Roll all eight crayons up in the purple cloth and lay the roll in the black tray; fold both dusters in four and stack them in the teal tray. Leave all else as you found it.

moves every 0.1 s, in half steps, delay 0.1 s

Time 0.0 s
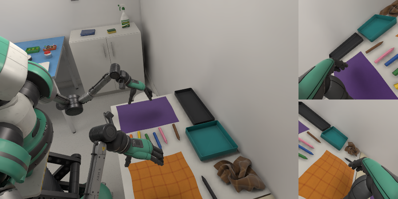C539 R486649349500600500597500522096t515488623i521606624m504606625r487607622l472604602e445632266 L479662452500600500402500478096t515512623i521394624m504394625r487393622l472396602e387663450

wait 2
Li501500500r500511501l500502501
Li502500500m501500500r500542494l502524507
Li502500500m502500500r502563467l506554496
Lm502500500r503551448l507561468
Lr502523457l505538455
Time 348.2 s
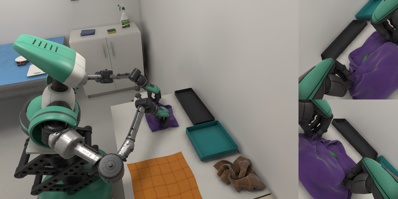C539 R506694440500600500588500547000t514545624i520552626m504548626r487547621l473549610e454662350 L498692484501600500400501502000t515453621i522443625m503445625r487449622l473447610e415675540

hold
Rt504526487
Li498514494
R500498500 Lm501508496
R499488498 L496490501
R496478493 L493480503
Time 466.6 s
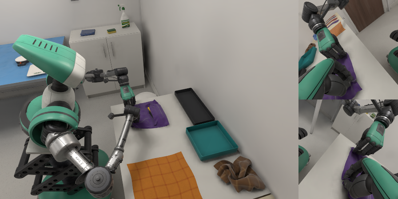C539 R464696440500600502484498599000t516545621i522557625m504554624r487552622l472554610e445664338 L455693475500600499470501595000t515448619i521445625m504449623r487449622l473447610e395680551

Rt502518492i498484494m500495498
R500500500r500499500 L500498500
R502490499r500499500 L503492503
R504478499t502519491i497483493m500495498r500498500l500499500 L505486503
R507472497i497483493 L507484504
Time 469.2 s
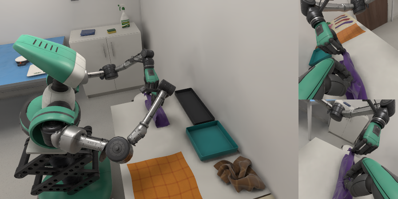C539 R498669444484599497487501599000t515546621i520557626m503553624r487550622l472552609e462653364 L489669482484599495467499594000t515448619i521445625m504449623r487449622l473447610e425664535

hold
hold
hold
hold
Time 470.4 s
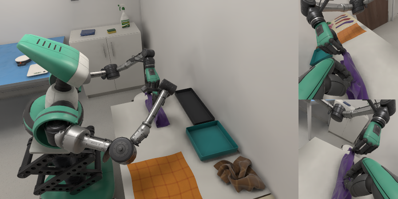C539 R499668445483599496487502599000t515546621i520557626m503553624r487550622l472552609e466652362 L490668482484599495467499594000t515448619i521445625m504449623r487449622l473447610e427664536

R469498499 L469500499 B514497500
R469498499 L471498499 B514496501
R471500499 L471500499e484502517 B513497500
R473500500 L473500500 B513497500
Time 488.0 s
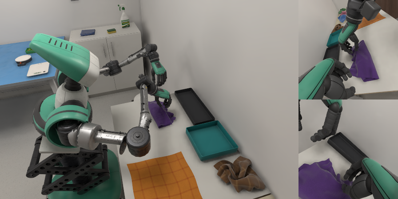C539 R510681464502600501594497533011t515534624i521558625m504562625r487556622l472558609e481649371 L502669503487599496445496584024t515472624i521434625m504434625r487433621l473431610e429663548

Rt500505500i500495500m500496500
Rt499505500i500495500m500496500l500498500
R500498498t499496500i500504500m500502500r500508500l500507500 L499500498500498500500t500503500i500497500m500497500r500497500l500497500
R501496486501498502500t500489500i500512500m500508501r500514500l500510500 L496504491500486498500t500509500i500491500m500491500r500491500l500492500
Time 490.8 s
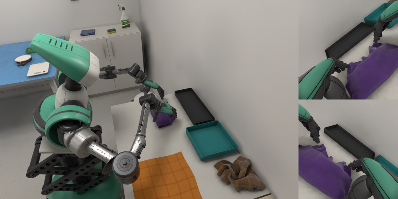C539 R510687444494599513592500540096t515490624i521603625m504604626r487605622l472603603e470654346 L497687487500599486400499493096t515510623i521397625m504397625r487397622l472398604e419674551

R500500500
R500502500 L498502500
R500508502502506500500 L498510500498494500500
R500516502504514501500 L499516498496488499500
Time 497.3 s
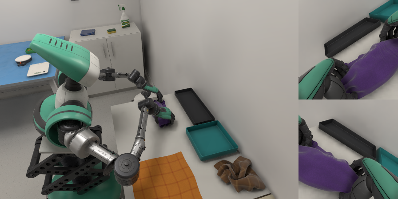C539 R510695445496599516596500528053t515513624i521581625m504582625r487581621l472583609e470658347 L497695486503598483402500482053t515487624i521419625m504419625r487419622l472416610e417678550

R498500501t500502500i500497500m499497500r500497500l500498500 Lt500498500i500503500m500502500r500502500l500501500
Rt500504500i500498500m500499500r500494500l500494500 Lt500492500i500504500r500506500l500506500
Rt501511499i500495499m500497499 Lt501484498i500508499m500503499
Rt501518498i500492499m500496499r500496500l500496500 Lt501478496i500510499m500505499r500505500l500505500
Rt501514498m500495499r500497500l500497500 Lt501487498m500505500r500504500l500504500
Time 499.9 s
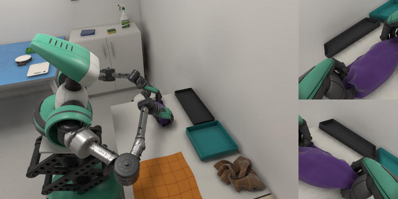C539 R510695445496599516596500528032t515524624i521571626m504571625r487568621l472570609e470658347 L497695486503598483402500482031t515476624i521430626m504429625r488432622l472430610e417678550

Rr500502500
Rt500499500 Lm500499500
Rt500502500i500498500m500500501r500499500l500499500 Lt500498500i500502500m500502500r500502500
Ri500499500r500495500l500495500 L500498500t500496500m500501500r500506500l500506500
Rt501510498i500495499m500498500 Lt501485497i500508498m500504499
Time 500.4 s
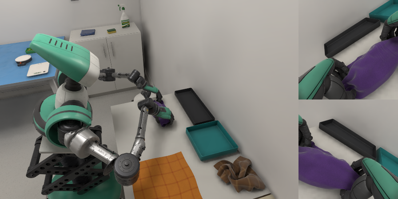C539 R509695445496599516596500528038t515521624i521573625m504574625r487574621l472575609e470658347 L497695486503598483402500482037t515479624i521427626m504427625r488427622l473424610e417678550

Rt500502500i500497500m500496500r500498500l500498500 Lt502475493i500513497m500507498r500504500l500506500
Rt500507499i500496499m500497499r500497500l500497500 Lt502476492i500513497m500507498r500503500l500504500
R498500501t501515496i500491498m500495498r500497500l500497500 Lt501488496m500505499r500503500l500504500
Rt502524492i500487496m500493498r500496500l500496500 Lt500498501m500503500r500505500l500504500
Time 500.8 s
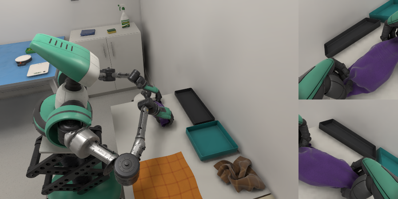C539 R510695445496599516596500528026t515528624i521568625m504570625r487568621l472570609e470658347 L498695486503598483402500482003t517455618i521440623m504434623r488434622l472432610e417678550

Rt502522492i500488497r500497500 Lt500498500i500504499m500503500l500504500
Rt502515495m500494499r500497500l500497500 L500500498t500496499i500505499m500504500r500504500l500504500
Rt502508498i500494499m500495499 Lt501490496i499509498m500505499r500503500l500503500
Rt501503500i500496500r500497500l500497500 Lt501489496m500505499l500502500
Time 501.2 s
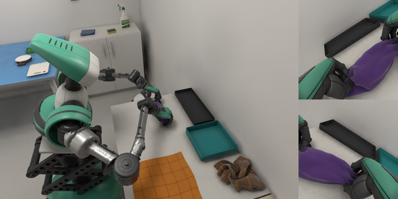C539 R509695445496599516596499528011t515539621i521562624m504568624r487564621l472566609e470658347 L498695485503598483402500482001t516455619i521441623m504438624r488439622l472437610e417678549

Rt501501500i500498500m500497500 Lt501488495i499510497m500505499r500502500l500502500
Rt500499500i500499500r500498500l500498500 L502500500t502487494i500512496m500505499r500503500l500503500
Rt501499500r500498500 L502500499t502487494m500505499
R498504501l500499500 Lt502486494i500513496r500502500l500502500
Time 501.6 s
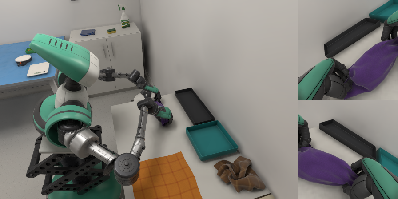C539 R509695445496599516596499528014t515535622i521562624m504566625r487561621l472564609e470658347 L498695485503598483402500482000t516455620i521441624m504440624r488442622l472440610e418678549

Rt501502500 Lm501505499r500502500l500502500
Rt500504500i499498500m500498500 Lt501485493i499513495m501505498
Rt500505499i499497500 Lt501484493i499514495m500506498r500502500l500502500
Rl500499500
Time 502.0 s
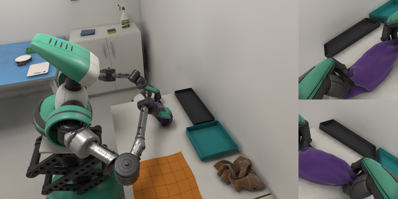C539 R509695445496599516596499528014t515535623i521562624m504566625r487560621l472563609e470658347 L498695485503598483402500482000t517455620i522441625m504441624r488444622l472442610e418678549

Rm500497499r500499500
Rl500499500 Lt501483492i498515494m501506497r500501500l501501500
Rt501503499i500497499 Lr500501500
Rt501502500m500499500
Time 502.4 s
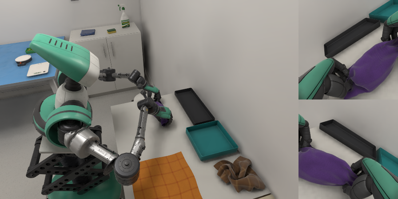C539 R509695445496599516596499528014t515535623i521563625m504565625r487560621l472562609e470658347 L498695485503598483402500482000t517454621i522441625m504442624r488445622l472443610e418678549

Rm500499500 Lm500506498
Lt502483492
Rl500499500
Rt501504499m500498500 Lr500501500l500501500
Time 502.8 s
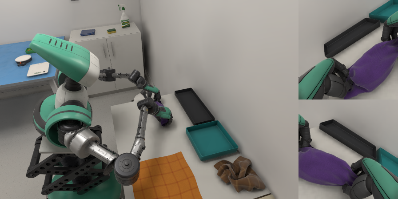C539 R509695445496599516596499528014t515534623i521562625m504564625r487559621l472562609e470658347 L498695485503598483402500482000t516454621i521441625m504442625r488446622l473444610e418678549

Rr500499500 Li499516494m501506497
hold
hold
R500502500
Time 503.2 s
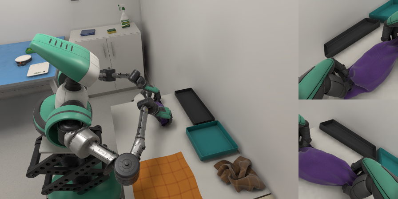C539 R509695445496599516596500528014t515534623i521562625m504563625r488559621l472561609e470658347 L498695485503598483402500482000t516454621i520441625m504442625r488447622l473445610e418678549

hold
hold
hold
hold
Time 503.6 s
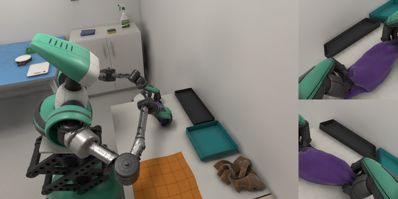C539 R509695445496599516596500528014t515534623i521562625m504563625r488558621l472561609e470658347 L498695485503598483402500482000t516454621i520441625m504442625r488447622l473445610e418678549

hold
hold
hold
hold
hold
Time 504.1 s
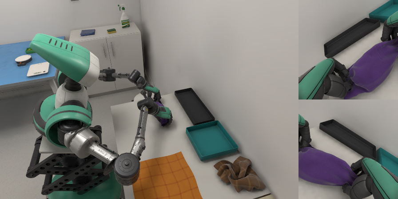C539 R509695445496599516596500528013t515534623i521562625m504563625r488558621l472561609e470658347 L498695485503598483402500482000t516454621i520441625m504442625r488447622l473445610e418678549

hold
hold
hold
hold
hold
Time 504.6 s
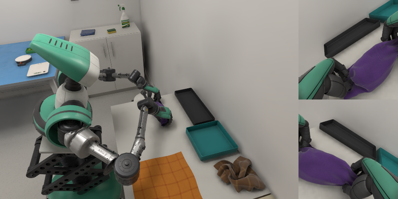C539 R509695445496599516596500528013t515534623i521562625m504563625r488558621l472561609e470658347 L498695485503598483402500482000t516454621i520441625m504442625r488447622l473445610e418678549

hold
R500498500 L500494500
R500492500 L500490500e503490503
R500490498 L500488500
R499488498t500504499i500497499m500499499l500499500 L500488502
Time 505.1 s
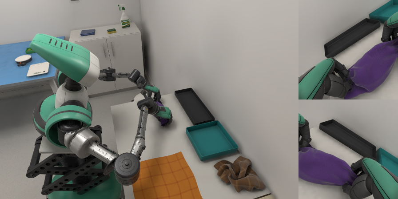C539 R509694445495599516596500528012t515536623i521562625m504563625r488558621l472561609e470658347 L498694485503598483402500482000t516454621i520441625m504442624r488447622l473445610e418677549

R498486500t500505499i500497500 L500488502
R500486500t500505499i500497500m500499500 L500486502
R500488500t501505498i500496499m500499500r500499500 L500486500
R499488498t501505499i500495499m500498500r500498500l500499500 L500486500
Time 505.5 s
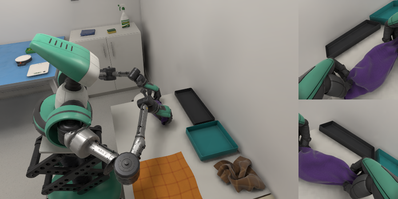C539 R509692445495599516596500528006t516540622i521559625m504562624r488558621l472560609e470657347 L498692486503598483402500482000t516454621i520441625m504442624r488447622l473445610e419676550

R499486498t500505499m500497500 L500486500
R498488500 L500486500
Rt500505499i500495499m500498500r500498500l500498500
R500498500t500505498m500498499
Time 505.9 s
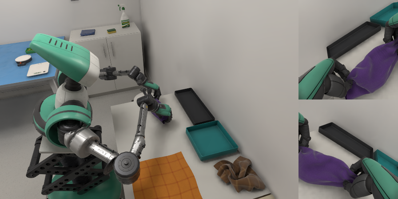C539 R509690445496599516596500528002t516542622i521558625m504559625r488557621l472559609e470656347 L498689486503598483402500482000t516454621i520440625m505442624r488447622l473445610e420675549

Rt500506498i500494498m500498499r500498500l500497500
hold
Rm500498500r500499500
hold
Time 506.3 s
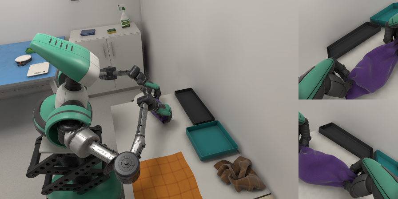C539 R509689445495599516596500528001t516542622i521557625m504558624r488554621l472556609e470656347 L498689486503598483402500482000t516454621i520440625m505442624r488447622l473445610e420675549

hold
hold
Ri499494498r500499500
hold
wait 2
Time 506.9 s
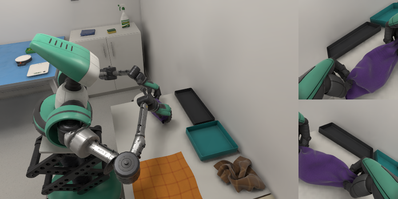C539 R509689445495599516596500528001t516542622i521557625m504558625r488553621l472556609e470656347 L498689486503598483402500482000t516454621i520440625m505442624r488447622l473445610e420675549

hold
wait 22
R500492498 L498492501
R501484496 L497484503
R501480494 L497482505
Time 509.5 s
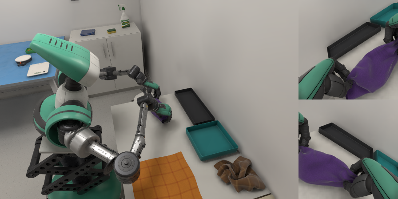C539 R509689445495599516596500528001t516542622i521557625m504558625r488553621l472556609e470656347 L498688486503598483402500482000t516454621i520441625m505442624r488447622l473445610e420675549

R501482494 L497482505
R501484496 L499482504
R501482496 L499482504
R501482496 L499484504
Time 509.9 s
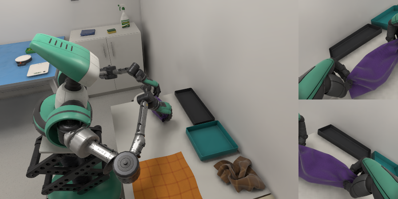C539 R509685444495599516596500528001t516542622i521557625m504558625r488553621l472556609e470655347 L498684487503598483402500482000t516454621i520441625m505442624r488447622l473445610e421673550

R500484498e500488498 L497484503
R500490498
L500496500
hold
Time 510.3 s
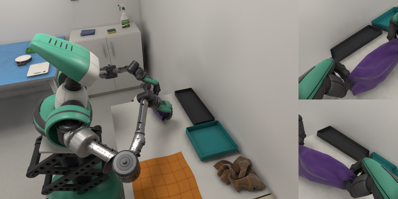C539 R510682443495599516596500528001t516542622i521557625m504558625r488553621l472556609e470653346 L497682487503598483402500482000t516454621i520441625m505443624r488447622l473445610e421672550

hold
R498498500
L498496500
R500496500 L500490500
R500492500 L500482502
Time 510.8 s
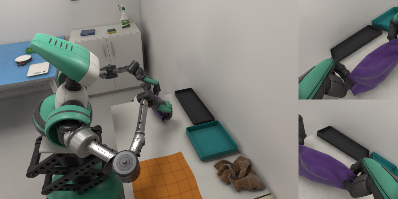C539 R510682443495599516596500528001t516542622i521557625m504558625r488553621l472556609e470653346 L497682487503598483402500482000t516454621i520441625m505443624r488447622l473445610e421672550

R500490498 L500478502
R499490498 L498478501
R499488498 L498478501
R498484500 L500478502
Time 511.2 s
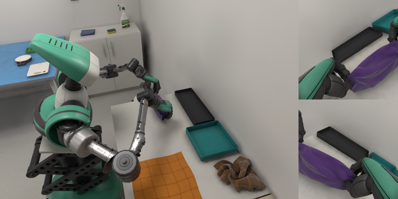C539 R510681443495599516596500528001t516542622i521557625m504558625r488553621l472556609e470653346 L497677488503598483402500482000t516454621i520441625m505443624r488447622l473445610e423671550

R498480500 L500476502
R499480498 L498478501
L498486500
R500496500 L500494500
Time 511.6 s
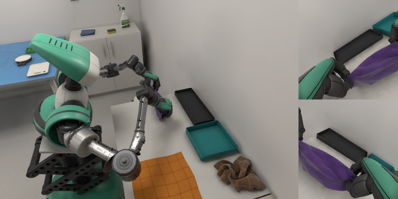C539 R509677443496599516596500528001t516542622i521557625m504558625r488553621l472556609e471651346 L497673488503598483402500482000t516454621i520441625m505443624r488447622l473445610e424669549

R500498500
hold
hold
hold
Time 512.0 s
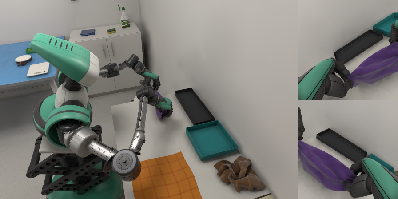C539 R510677443495599516596500528001t516542622i521557625m504558625r488553621l472556609e471651347 L497672488503598483402500482000t516454621i520441625m505443624r488447622l473445610e425669549

hold
R508486502 L508486502
R516472504 L516474504
R524468504 L522468503
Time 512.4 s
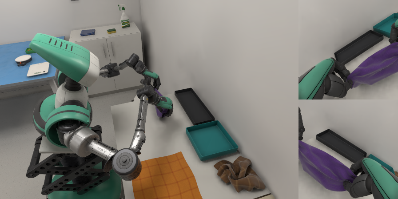C539 R511675443495599516596500528001t516542622i521557625m504558625r488553621l472556609e471651347 L499670488503598483402500482000t516454621i520441625m505443624r488447622l473445610e425668549

R530472503 L528472504
R537476507 L540478505
R547482509 L548484507
R555488509e511490521 L555488509
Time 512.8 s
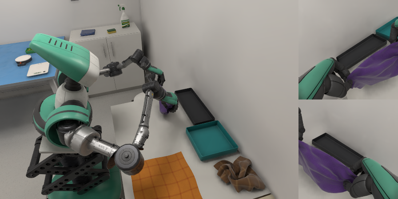C539 R517670444495599516596500528001t516542622i521557625m504557625r488553621l472556609e473649351 L505665489503598483402500482000t516454621i520441625m505443624r488447622l473445610e430665546

R559490510 L559490510
R559494510t501510497i500492498m500498499 L559492510
R560496508t501512495i500491497m500497499 L559496510
R560496508t501515494i499489496m500496498l501499500 L559500510
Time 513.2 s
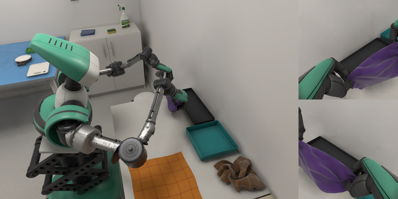C539 R531668446495599516596501529000t516542623i521558625m504557624r488553621l472556609e476648357 L519663492503598482402499482000t516454621i520441625m505443624r488447622l473445610e436662541

R557496509t502518492i499487495m501495498r500499500 L560500508
R555498509t502520491i499485495m501494498 L555500509e522480478
R552500508t503522490i499484494l500499500 L552498508
R545500509m500494498 L546500507500500498500
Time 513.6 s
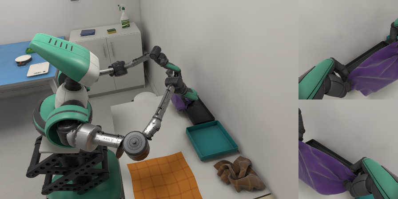C539 R544668448495599516596501528000t516543623i522558626m504557625r488552621l473555609e479647364 L532663494502598483402499482000t516454621i520441625m505443624r488447622l473445610e441659536

R539500507m500493497r500499500l500499500 L539502507
R536500504t503522489i499483493l500499500 L535502506
R532502505t502519491i499485494 L532500505
R528502504t501511496i499489496m500497499 L526504504
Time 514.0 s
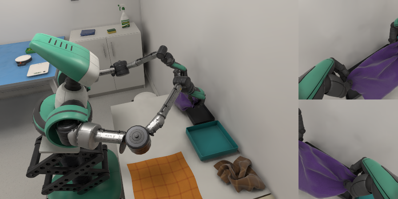C539 R553668450495599516596500528000t516543623i521558626m504556624r488551621l473554609e481646370 L541664495503598483402500482000t516454621i520441625m505443624r488447622l473445610e445656531

R524504504t500508497i499491497m500498499 L524508504
R516510502 L518510502
R510516500 L510514500
R506518501e500502498 L504518501
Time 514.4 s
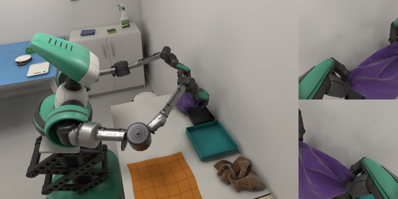C539 R557670450495599516596500528000t516543623i521558626m504556624r488551621l473553609e481646374 L545665496503598483402500482000t516454621i520441625m505443624r488447622l473445610e447655528

R502518500 L501520502
R500512500 L502512500
hold
hold
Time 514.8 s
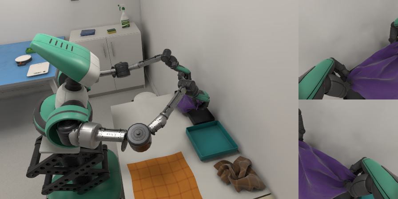C539 R558674451495599516596500528000t516543623i521557626m504556624r488551621l473553609e481647374 L546669496503598483402500482000t516454621i520441625m505443624r488447622l473445610e447657528

hold
hold
hold
hold
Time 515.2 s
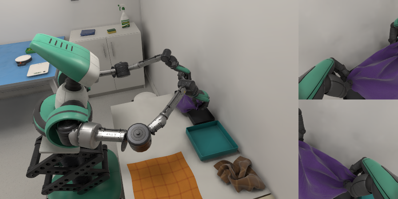C539 R558674451495599516596500528000t516543623i521557626m504556624r488551621l473553609e481647374 L546669496503598483402500482000t516454621i520441625m505443624r488447622l473445610e447657528

hold
hold
hold
hold
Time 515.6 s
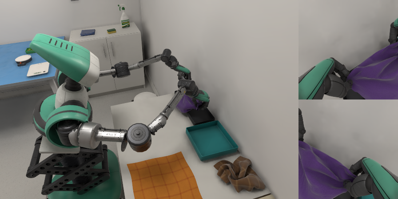C539 R558674451495599516596500528000t516543623i521557626m504556624r488551621l473553609e481647374 L546669496503598483402500482000t516454621i520441625m505443624r488447622l473445610e447657528

hold
hold
hold
R484500496 L484498498
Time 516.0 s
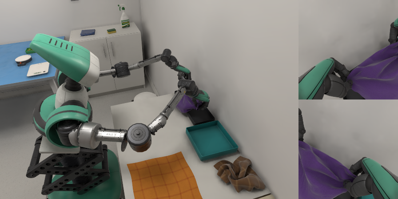C539 R558674451495599516596500528000t516543623i521557626m504556624r488551621l473553609e481647374 L546669496503598483402500482000t516454621i520441625m505443624r488447622l473445610e447657528

R470502495 L468498495
R465502494 L461496493
R463502493 L461496493
R463502493 L463498491e485504521
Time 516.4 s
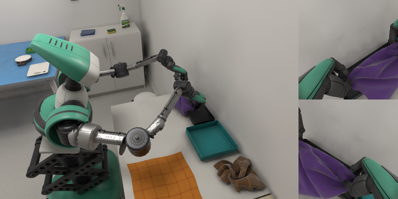C539 R552674450496599516596500528000t516543623i521557626m504556624r488551621l473553609e481649370 L539669495504598483402501482000t516454621i520441625m505443624r488447622l473445610e445659531

R465504494t501510496m500497499 L465500492
R465508494t501509497m500498499 L463502493
R465514494 L463506493
R465514492 L463508493
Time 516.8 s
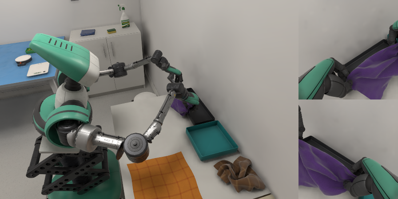C539 R544676448496599517596499528000t516543623i521557626m504556624r488551621l473553609e479650364 L531669493504598483402501482000t516454621i520441625m505443624r488447622l473445610e441661536

R465516492 L463508491
R465516492 L463508491
R467516492 L465508494
R478510497 L477504494
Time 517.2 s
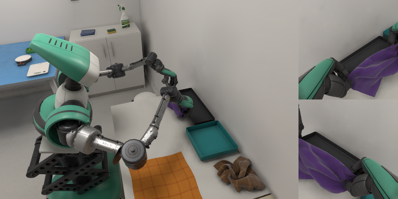C539 R537680446496599516596499528000t516543623i521558626m504556624r488551621l473553609e477652358 L523672491504598483402500482000t516454621i520441625m505443624r488447622l473445610e437665539

hold
hold
hold
hold
